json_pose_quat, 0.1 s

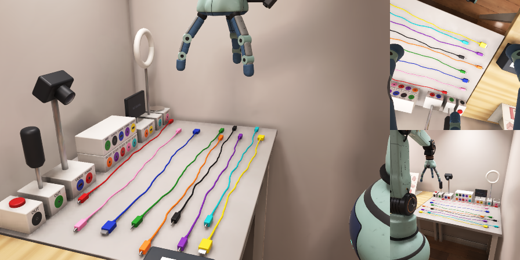R 335 87 338, 0 0 -100, 3 100 0, 142, tips 0 -80 147, 69 40 147, -69 40 147. Base. Camera 78 712 446, 43 -84 -35, -89 -45 -2
{"arm": {"position": [0.335, 0.087, 0.338], "rotation": [0.000, 0.013, 1.000, 0.000], "gripper": 0.142, "thumb": [0.000, -0.080, 0.147], "index": [0.069, 0.040, 0.147], "middle": [-0.069, 0.040, 0.147]}, "base": [0.000, 0.000, 0.000]}

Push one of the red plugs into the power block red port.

{"arm": {"position": [0.338, 0.078, 0.340], "rotation": [0.000, 0.069, 0.998, 0.010], "gripper": 0.136, "thumb": [0.000, -0.077, 0.147], "index": [0.065, 0.038, 0.147], "middle": [-0.065, 0.038, 0.147]}}
